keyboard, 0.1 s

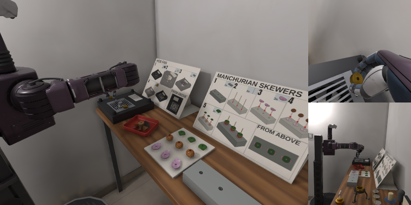R -285 394 906, 0 100 -1, -93 0 36, 19, tips 13 24 104, 20 56 105, 5 56 105, -9 35 47, -18 35 43. Base. Camera 491, -2 44 90, 100 5 0

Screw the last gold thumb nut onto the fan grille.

> d4 w7 q4 x15
